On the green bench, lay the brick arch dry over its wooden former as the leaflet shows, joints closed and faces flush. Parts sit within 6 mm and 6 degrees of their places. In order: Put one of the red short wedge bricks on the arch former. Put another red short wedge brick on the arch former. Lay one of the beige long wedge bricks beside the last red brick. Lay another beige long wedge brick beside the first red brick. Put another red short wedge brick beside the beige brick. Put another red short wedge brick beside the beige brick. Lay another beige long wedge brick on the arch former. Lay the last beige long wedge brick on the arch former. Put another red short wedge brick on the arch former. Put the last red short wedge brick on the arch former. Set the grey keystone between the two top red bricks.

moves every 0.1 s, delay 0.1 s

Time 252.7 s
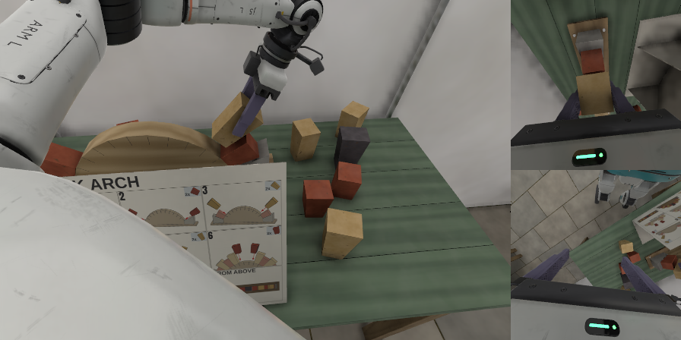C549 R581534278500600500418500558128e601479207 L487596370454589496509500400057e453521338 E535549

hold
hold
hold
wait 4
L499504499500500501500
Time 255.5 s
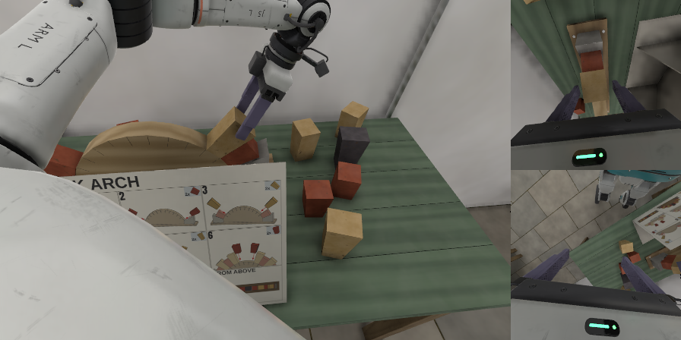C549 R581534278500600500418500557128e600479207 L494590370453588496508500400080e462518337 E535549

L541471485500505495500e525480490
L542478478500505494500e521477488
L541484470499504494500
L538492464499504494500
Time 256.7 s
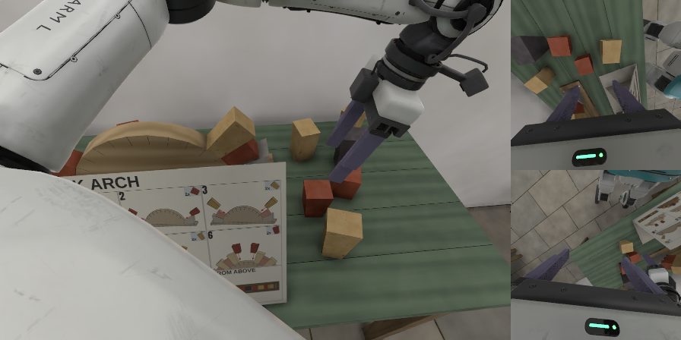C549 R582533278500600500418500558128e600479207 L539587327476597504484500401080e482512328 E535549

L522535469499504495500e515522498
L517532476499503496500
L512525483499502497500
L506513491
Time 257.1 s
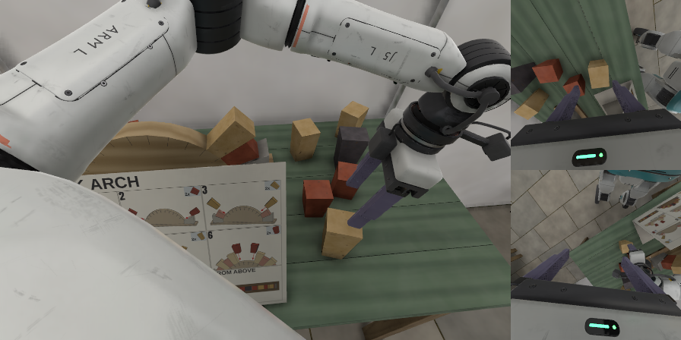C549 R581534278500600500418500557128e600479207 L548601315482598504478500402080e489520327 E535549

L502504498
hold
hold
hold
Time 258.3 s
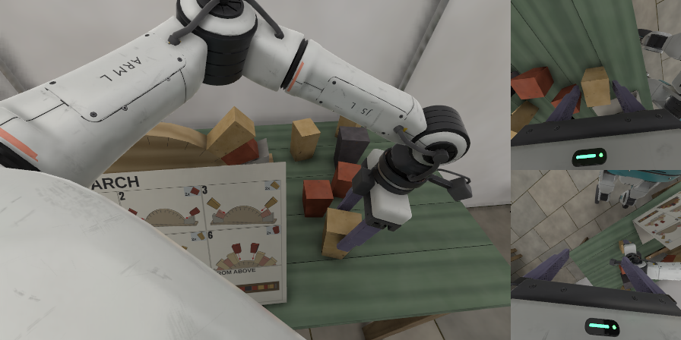C549 R581533278500600500418500557128e600479207 L545621314483598504478500402080e488529328 E535549

L497518501501501499460
L499511500501501499460
L499505500500500500460
hold
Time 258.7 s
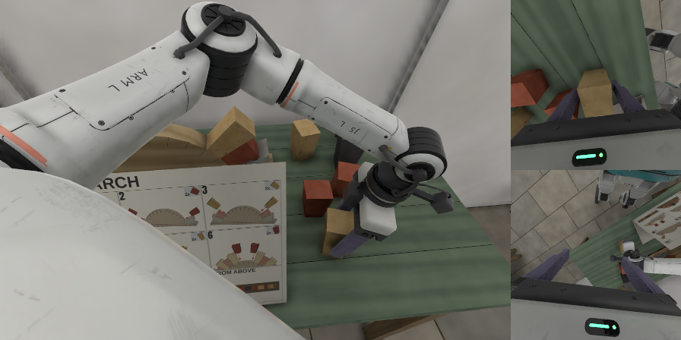C549 R581533278500600500418500558128e600479207 L545627315483599504477500403058e488532328 E535549

L500500500500500500460
L500500501500500500490
L500500501500500500490
L500500501500500500490
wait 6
L499494501
L498486503
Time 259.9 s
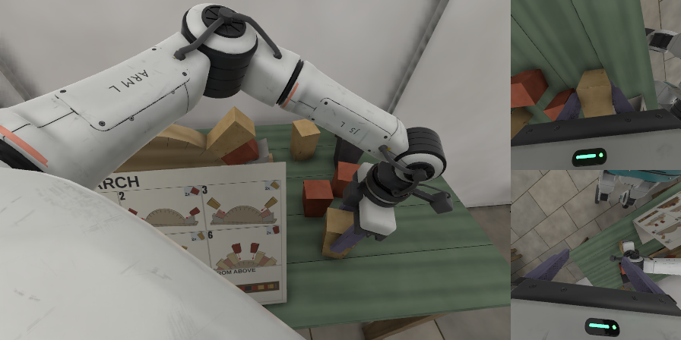C549 R581533278500600500418500557128e600480207 L545627315483598504477500403057e488532329 E535549

L495471509500499498500
L489457515499499496500
L483452522499498495500
L479455526499497494500e458474513
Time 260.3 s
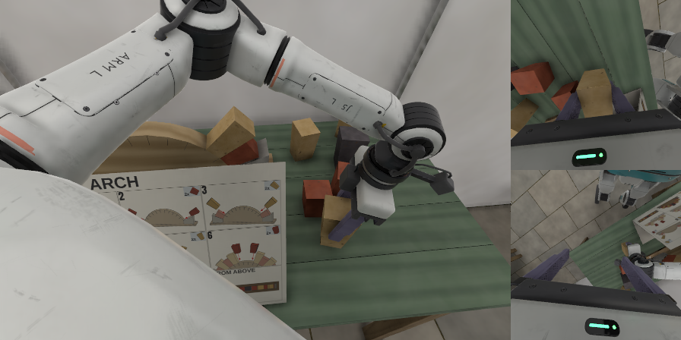C549 R581533278500600500418500558128e600479207 L541614320487599503478500402057e477523333 E535549

L476458528498497494500e454478511
L475459529498498494500e453482508
L473461529498497493500e451486505
L471462528499497493500
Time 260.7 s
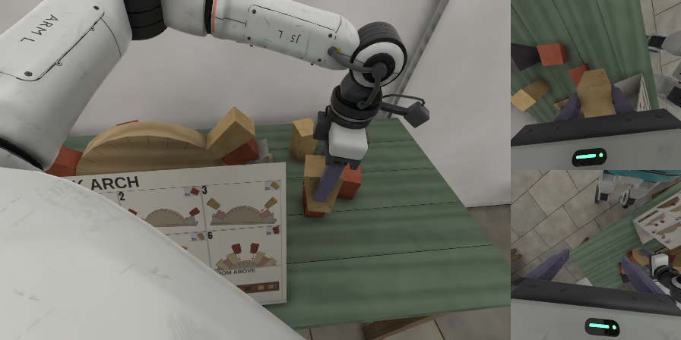C549 R581534278500600500418500557128e600480207 L530596332497600500482500402057e455515337 E535549

L469463526498497493500
L467463525498497493500
L463465522498497493500
L460468517498497493500
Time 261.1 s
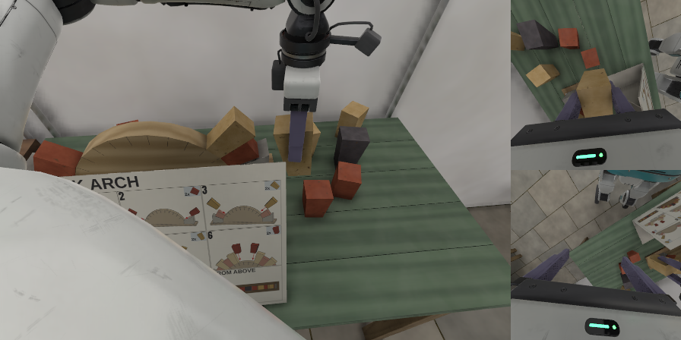C549 R581533278500600500418500557128e600479207 L516581344509600497487498401057e433514336 E535549

L455473511497498494500
L451477507497498494500
L449483505497499495500e450510479
L447489504497499496500
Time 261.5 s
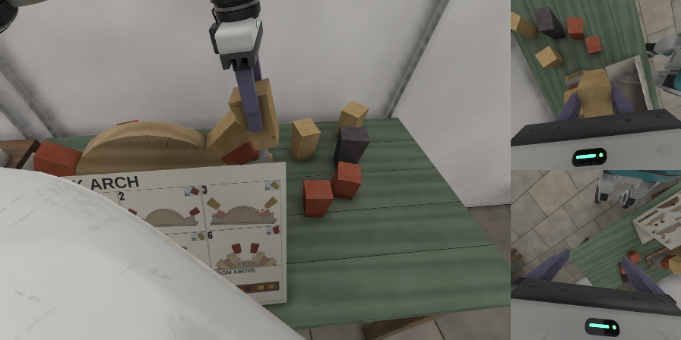C549 R581533278500600500418500557128e600479207 L496570348519598494490496401057e410518328 E535549

L447494506498499497500
L446496508499500497500
L446498510499500497500
L447499511499499497500
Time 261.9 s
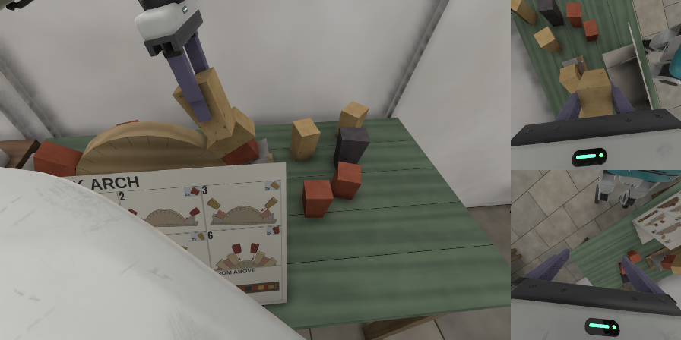C549 R581534278500600500418500557128e601480207 L472569351524597491490493401057e394526317 E535549

L447500511500498496500
L447500510501498495500
L447501509501497494500
L447501507501496493500
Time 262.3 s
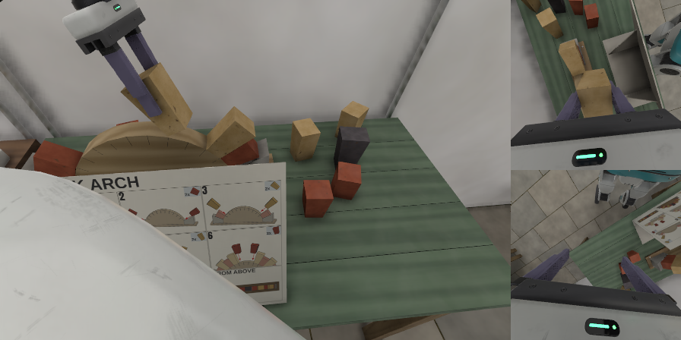C549 R581534278500600500418500557128e601480207 L449569356532595492492494400057e383535305 E535549

L447502505501496491500e485522472
L447504504502495490500e488523474
L449508503502495491500e490517475
L449510502502495491500e490506475
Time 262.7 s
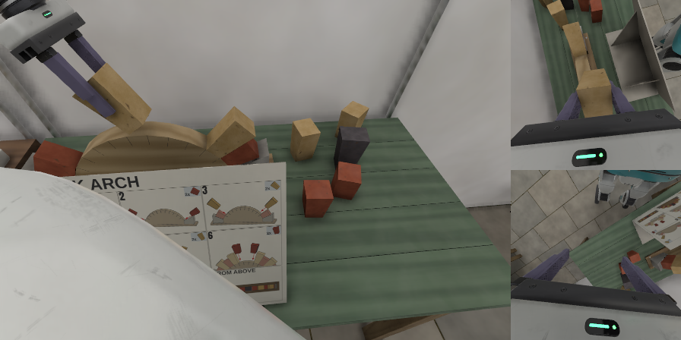C549 R582534278500600500418500558128e601479207 L426572358545589497499497400057e377544293 E535549

L450513501502496492500e491499477
L450517501501496493500e494497483
L451520503501496494500e496494491
L452522503501497496500e499496498
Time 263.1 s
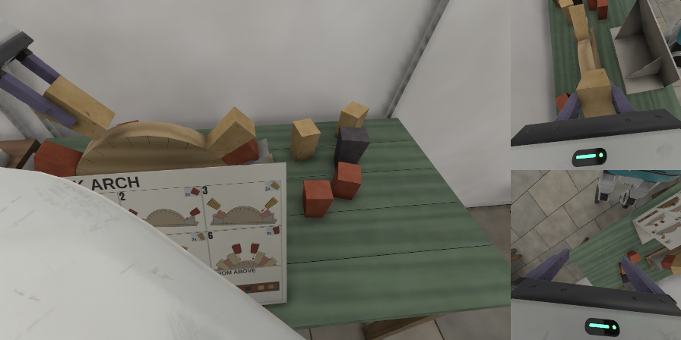C549 R581534278500600500418500557128e601480207 L404580359556583502505499400057e374543285 E535549

L453524503501498497500
L456525503501498497500
L463523502501499498500
L473518502500500498500
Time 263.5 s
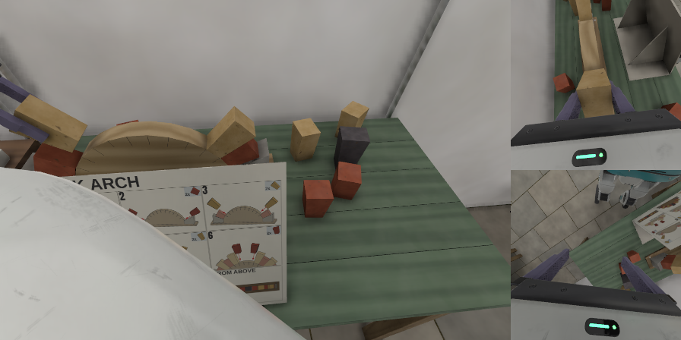C549 R581533278500600500418500557128e601479207 L383591360561579505509500400057e376541290 E535549

L487509502500500499500
hold
L501497500
hold
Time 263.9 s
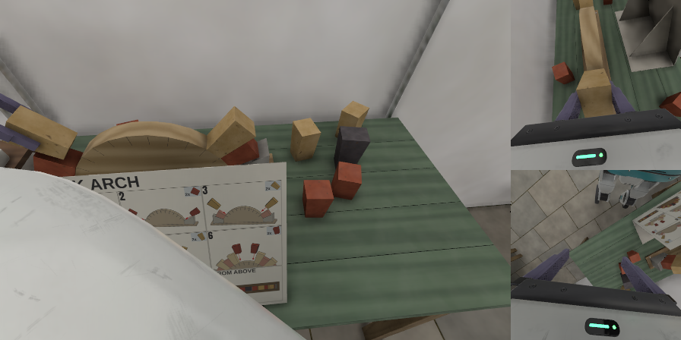C549 R582533278500600500418500557128e601479207 L378595361561579506509500400057e377540294 E535549

L501499499
L503505499
L505510499500499500500
L506512499
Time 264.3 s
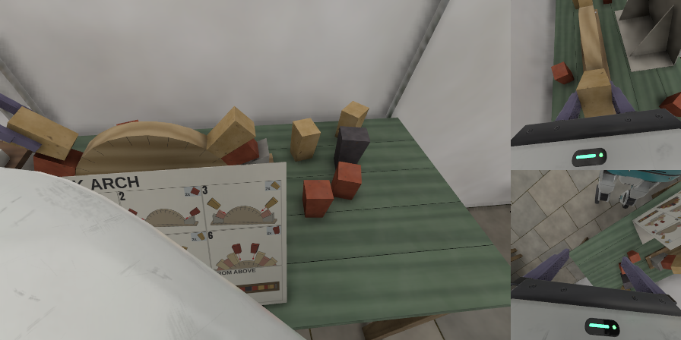C549 R582533278500600500418500558128e601479207 L379597361561579506509500400057e377541292 E535549

L506511499500500500500
L504507499
L502503500
L502501500
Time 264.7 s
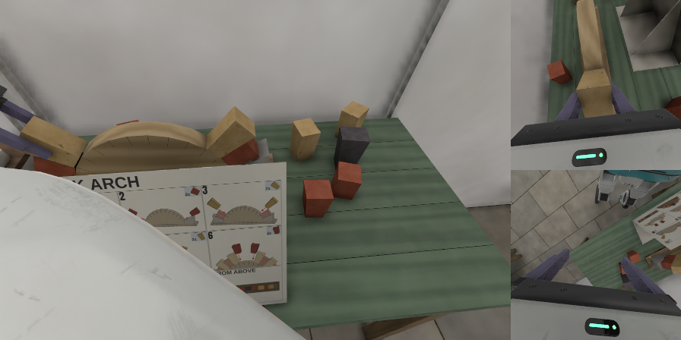C549 R581534278500600500418500557128e601479207 L381602361561579506509500400057e376542291 E535549

L502502500500500501523
L501501499
L501500499
hold
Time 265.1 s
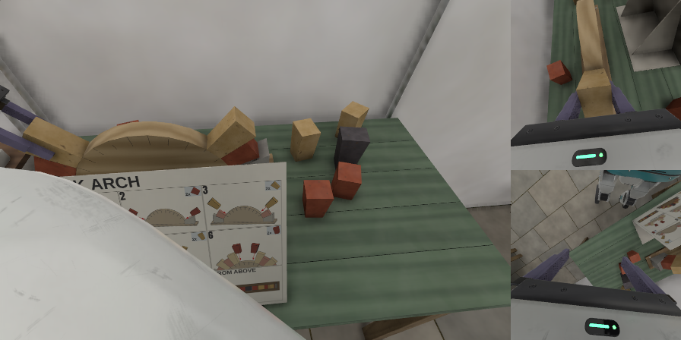C549 R581534278500600500418500557128e601480207 L381602361561579506509500400058e376542291 E535549

hold
hold
L498499500
L496493500
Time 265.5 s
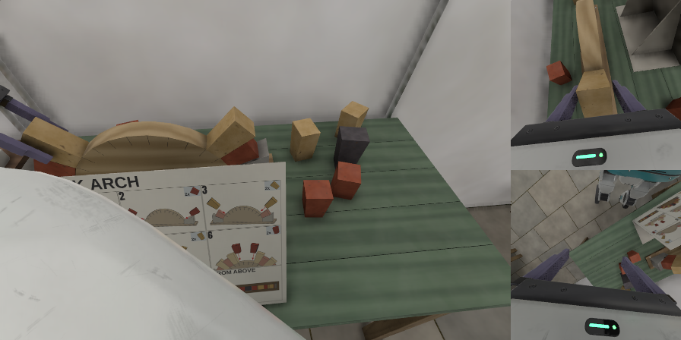C549 R581534278500600500418500557128e601480207 L381602361561579506509500400080e376542291 E535549

L496484500
L502471500499499502500e498498496
L511460502499498504500e496497491
L520456506499497506500e497496492
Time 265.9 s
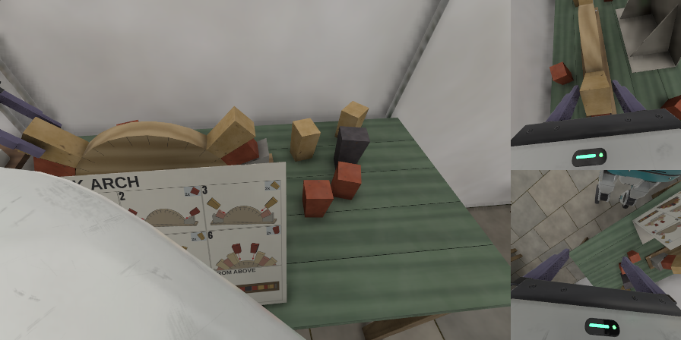C549 R582534278500600500418500558128e601479207 L382593361559581506510500401080e375541289 E535549

L526458511498496508500e500495503
L528466523497495510500e506491517
L527476534497495512500
L523491540496495515500
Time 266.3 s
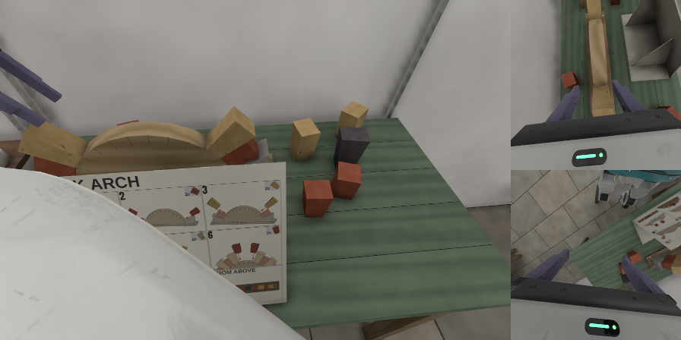C549 R582534278500600500418500558128e600480207 L392576368547588507517499401080e378537296 E535549

L518506541496495517500
L514520539496495517500
L511529535496495517500
L510538532497493516500
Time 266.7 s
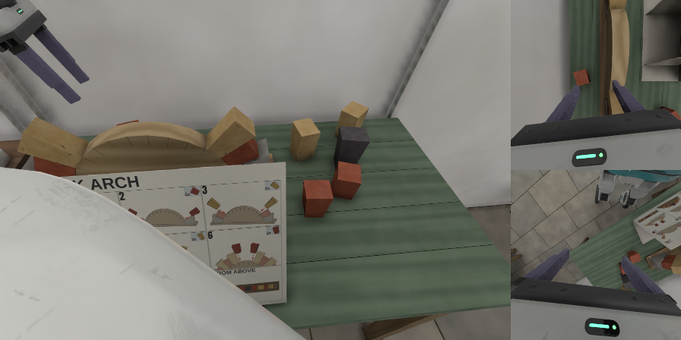C549 R581534278500600500418500557128e600479207 L400580385523597503525497403080e388532312 E535549

L509544528498492515500
L506549523498493512500
L505549518499495508500
L502543511500497504500
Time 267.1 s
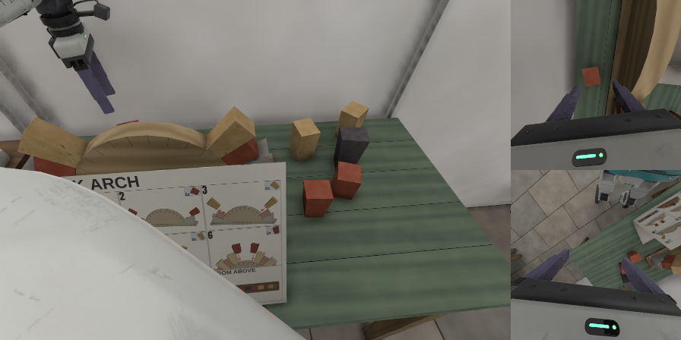C549 R581534278500600500418500557128e600479207 L404600397503600500535499406080e399533323 E535549

L501532505
L499517501501499501500
L500505500
L499500500500500500500
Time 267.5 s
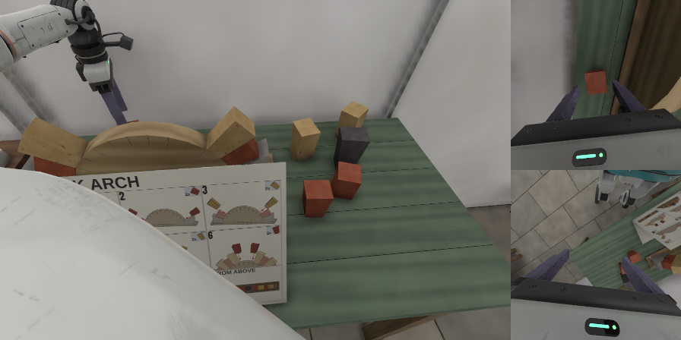C549 R581534278500600500418500557128e601479207 L405611399500600500537500407080e401536324 E535549

hold
hold
L500513500
L500526500500501500500
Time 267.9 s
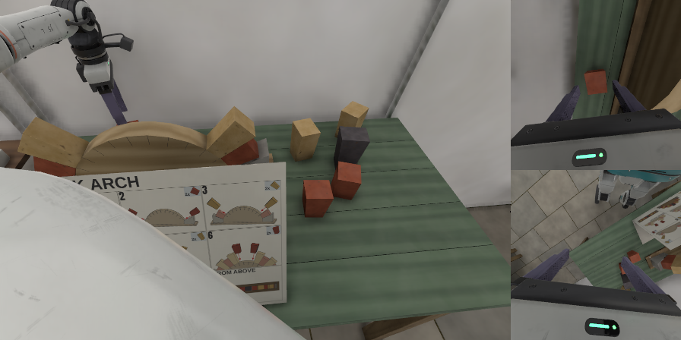C549 R581534278500600500418500558128e600480207 L404612399500600500537500407080e402536325 E535549

L500534500
L500536500
L500531500
L500523500501500500460
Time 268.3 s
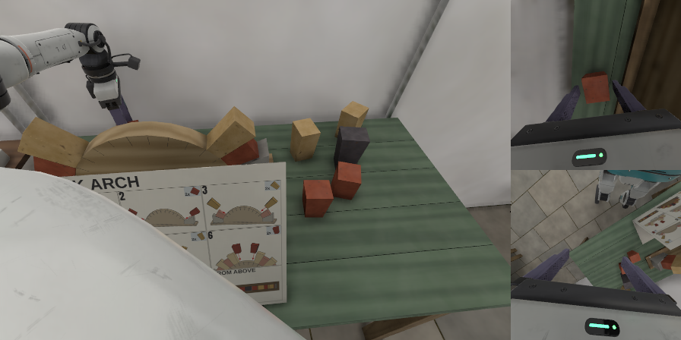C549 R581534278500600500418500557128e600479207 L404627399500600499536499407080e405542327 E535549

L500514500501500500460
L500507500500500500460
hold
L501500501500500500460
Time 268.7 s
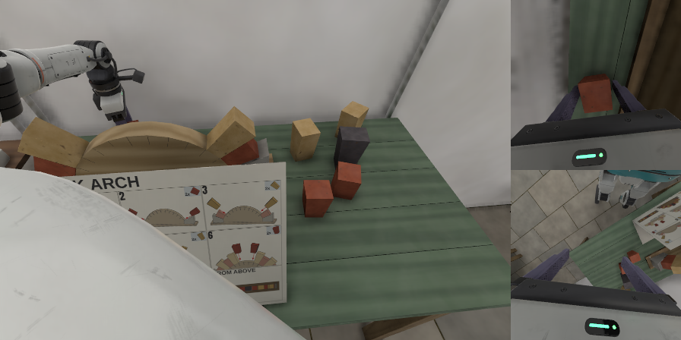C549 R581534278500600500418500557128e600480207 L404632399500600500536500407066e406543327 E535549

L500499501501500500460
L500498501500500500490
L500493501500500500490
L500484500500500500490
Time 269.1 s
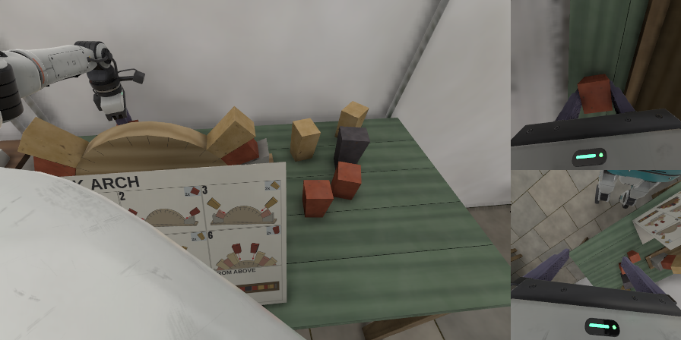C549 R582534278500600500418500558128e601480207 L405632399500600500536500407057e406543327 E535549

L497470499501500499500
L495457499501501498500e487482494
L490451498501502497500
L487451497501503495500
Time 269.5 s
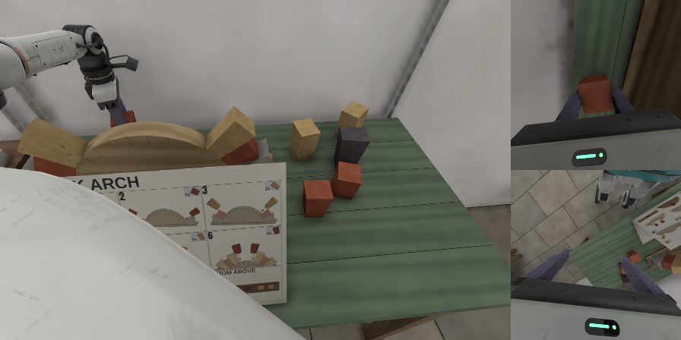C549 R581534278500600500418500557128e601480207 L403619399502600501535500406057e401537324 E535549

L483453494501503493500
L483453492502504491500
L482454488503505489500
L483455484504506487500
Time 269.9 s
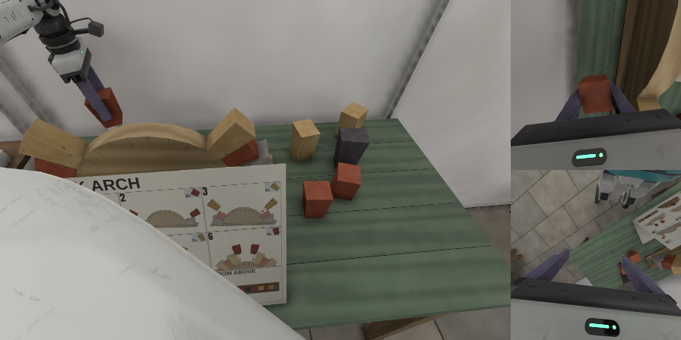C549 R582534278500600500418500557128e601480207 L396599396513599503530499405057e394533318 E535549

L485460477504506486500
L489467470504507485500
L495478464504507484500e474507468
Re500504500 L500489459503507484500e474512462
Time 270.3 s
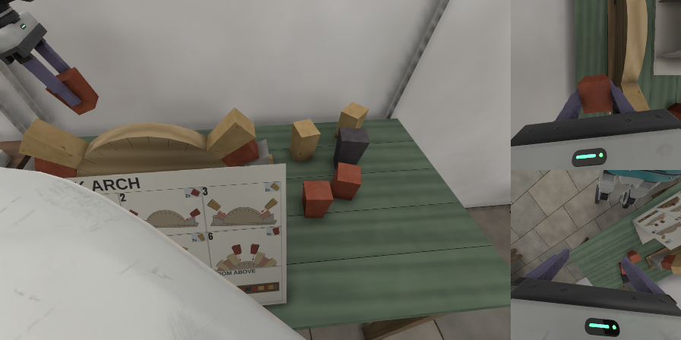C549 R582534278500600500418500558128e601480207 L390583385535593507520500402057e384533307 E535549

L505502456502506485500e476514458
L511512456502506486500
L512517464501505489500
L510515476500503492500
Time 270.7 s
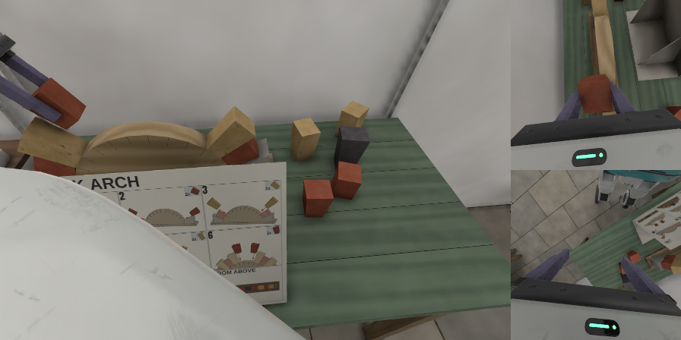C549 R582533278500600500418500558128e601480207 L392585367554584507511501401057e375538289 E535549

L507508488500502496500
hold
hold
hold
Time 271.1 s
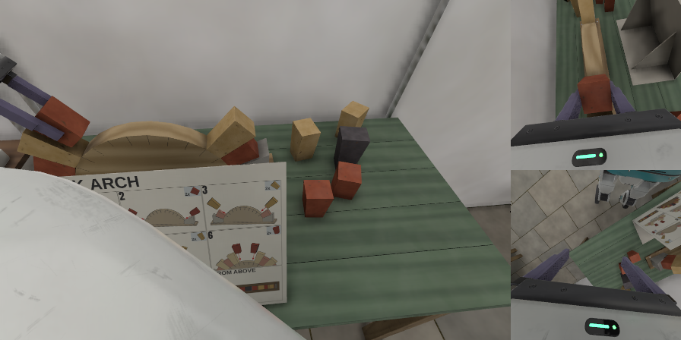C549 R582533278500600500418500558128e601480207 L394588362559581506509500400057e374539286 E535549

L500506500499500501500
L500514499
L501516499
L501514500500500501500
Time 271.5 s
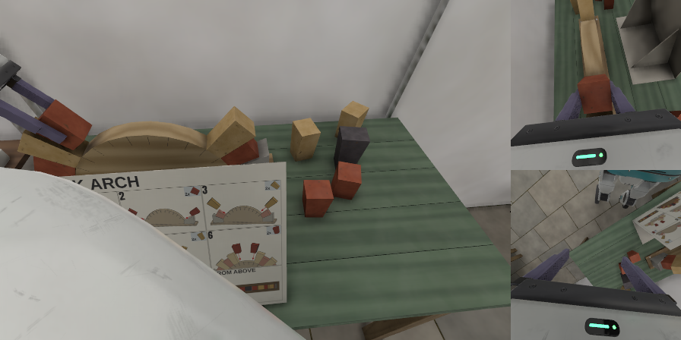C549 R581533278500600500418500557128e601480207 L394593362558581505509500400057e374539286 E535549

L502509500
L502505500
L500503500
L500503500500500500523
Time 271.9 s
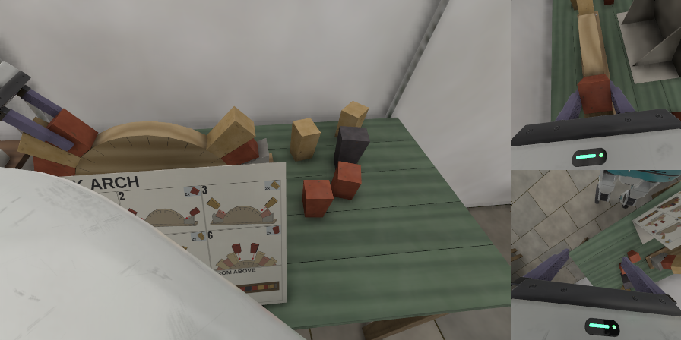C549 R581533278500600500418500557128e601480207 L395597362558581505509500400057e374539286 E535549

hold
L499500499
hold
hold
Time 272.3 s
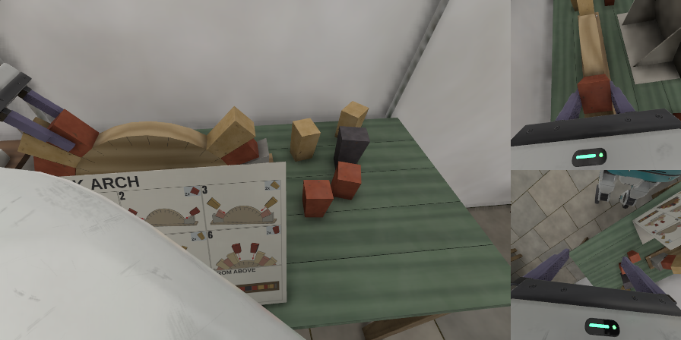C549 R581534278500600500418500557128e601480207 L395597362558581505509500400069e374539286 E535549

hold
hold
L498497500
L495491500
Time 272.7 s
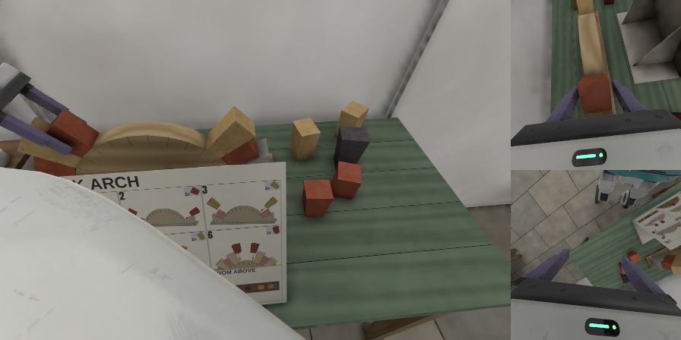C549 R581533278500600500418500558128e601480207 L395596362558582505509500400080e374539286 E535549

L491478499500500501500e501501500
L489465498
L497456497499500502500
L509452497499501503500
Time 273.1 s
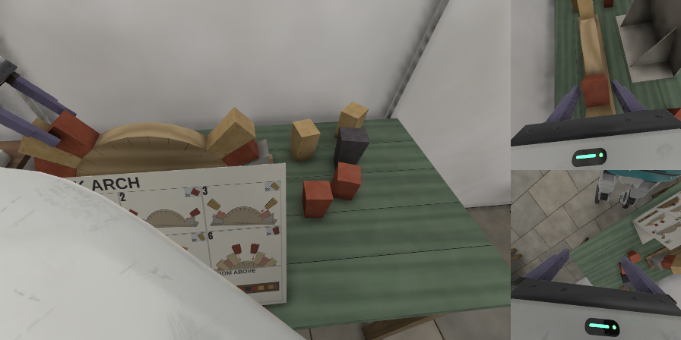C549 R581534278500600500418500557128e601480207 L391586362557582505509500400080e374539287 E535549

L524453498499501504500
Re499500500 L535460497499501505500e500487502
Re498500500 L544469496499502505500e500486502
L549476496499502505500
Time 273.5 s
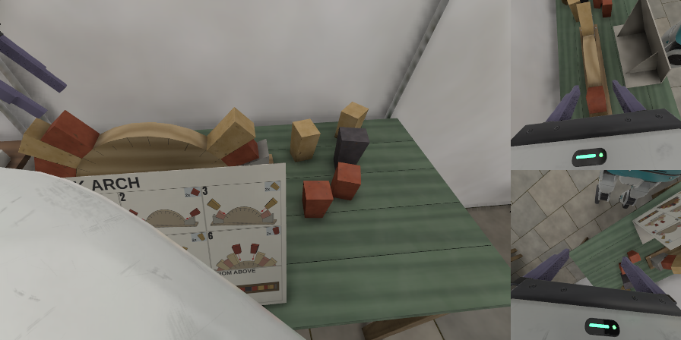C549 R581534278500600500418500558128e601480207 L403567360551586503508499400080e374533288 E535549

L552484496499502505500
L554491495498502504500
L554498495498501504500
L554504494499501505500
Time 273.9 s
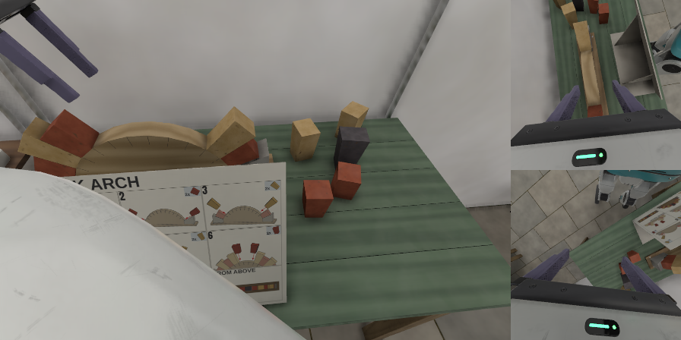C549 R581534278500600500418500558128e600479207 L426560358543590500505498400080e377531294 E535549

L554508494499502505500
L553511494499502505500
L553513493499501505500
L552514493499501505500
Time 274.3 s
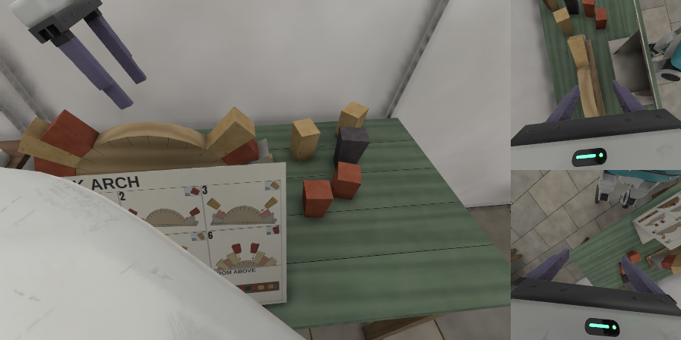C549 R581534278500600500418500557128e600479207 L449564355535594498503497400080e383531305 E535549

L552515494500501505500
L552516494500501505500
L552516494501501504500
Re500500499 L552515495501501504500e535501531
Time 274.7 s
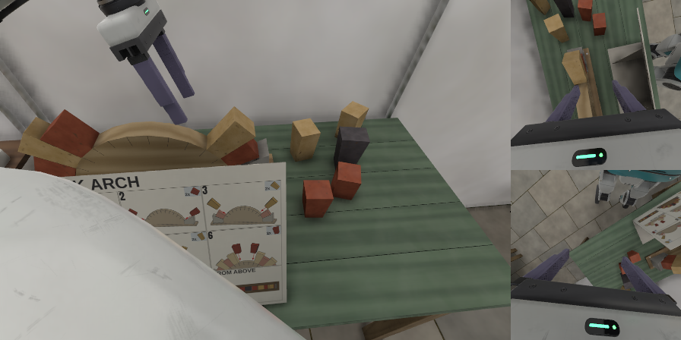C549 R581534278500600500418500557128e600479207 L472571352527596497502496400080e396533320 E535549

L553515496501501503500
L553516496501501502500
L551520493501501502500
L549523492502501502500
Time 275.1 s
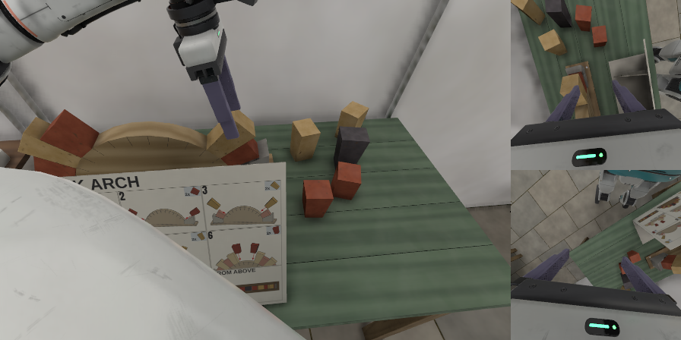C549 R581534278500600500418500558128e600479207 L495578350522598498501498400080e414534332 E535549

L548526491
L547528490501500501500
L545530489
L543532489500500501500
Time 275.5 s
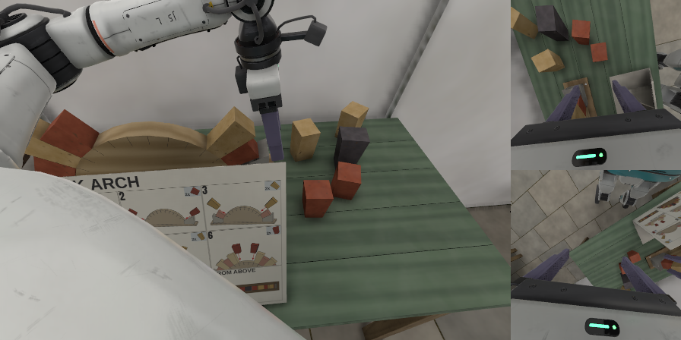C549 R581534278500600500418500557128e600479207 L516590346519598499500499400080e432539338 E535549

L539536489
L535538491501501500500
L525534494501501500500e523510500
L515526497e514508499
